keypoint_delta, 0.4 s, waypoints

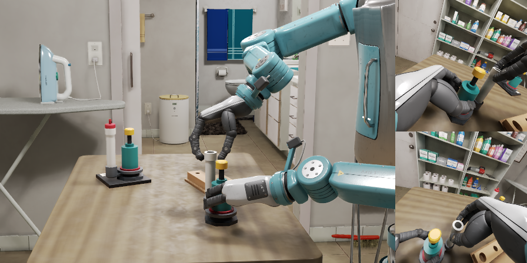R 28 290 1184, -16 91 -37, -94 -2 35, 32, tips 15 23 124, 21 70 125, 4 70 125. L 51 367 1129, -39 45 80, 90 1 44, 33, tips 22 -21 124, 22 -69 125, 5 -69 125. Base. Camera 1136, 0 20 98, 100 0 0

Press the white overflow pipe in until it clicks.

R483462454531519587537521575t500500500i500500500m500500500 L500508500489502491515503504t495476494i499515496m500507499 B500500500
